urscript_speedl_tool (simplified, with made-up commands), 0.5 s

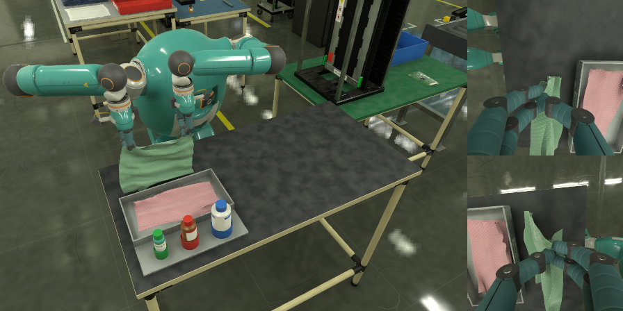R -306 656 788, 0 100 0, -42 0 91, 0, tips 0 4 142, 12 17 144, -12 15 146. L -142 656 871, 0 100 -1, 41 -1 -91, 0, tips 0 -3 143, 12 -10 144, -12 -1 146. Base. Camera 798, 1 66 76, 100 -1 0

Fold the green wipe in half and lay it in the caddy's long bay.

right: speedl(in_tool([0.004, -0.029, -0.159, 0.08, 0.01, -0.02]), a=5)
right: rq_move(255)
right: set_thumb([0.000, 0.000, 0.000])
right: set_index([0.000, 0.000, 0.000])
right: set_middle([0.000, 0.000, 0.000])
left: speedl(in_tool([-0.001, 0.022, -0.159, -0.08, 0.00, -0.02]), a=5)
left: rq_move(254)
left: set_thumb([0.000, 0.000, 0.000])
left: set_index([0.000, 0.000, 0.000])
left: set_middle([0.000, 0.000, 0.000])
set_base([0.000, 0.000, 0.000])
